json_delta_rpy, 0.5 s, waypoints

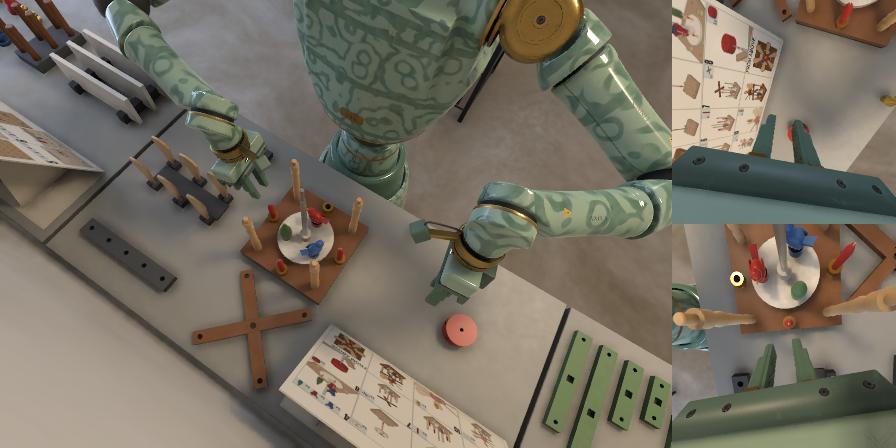R 389 -86 131, -3 26 -97, 99 12 0, 24. L 417 329 229, 29 -1 -96, -95 -8 -29, 24. Base. Camera 642 237 832, -36 -18 -92, -54 84 5

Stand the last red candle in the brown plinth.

{"right": {"position": {"x": -46.1, "y": -107.8, "z": 3.2}, "rotation": {"roll": -0.1, "pitch": -0.2, "yaw": 37.7}, "grip": 0.36}, "left": {"position": {"x": -0.3, "y": -0.6, "z": 0.6}, "rotation": {"roll": 0.1, "pitch": 0.0, "yaw": 0.0}}, "base": {"forward": 0.0, "left": -0.2, "turn_left": 0.0}}
